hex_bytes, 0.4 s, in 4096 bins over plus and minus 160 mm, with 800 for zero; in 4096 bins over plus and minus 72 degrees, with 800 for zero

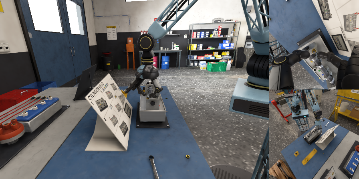R 61 287 701, 0 100 0, -79 0 62, 24, tips 0 -25 158, 30 124 157, 0 23 160, -30 124 157. Base. Camera 465, -1 33 94, 100 3 0

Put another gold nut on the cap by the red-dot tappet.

83378C7818017FF787D71800800800800800800800800800800800800800800800
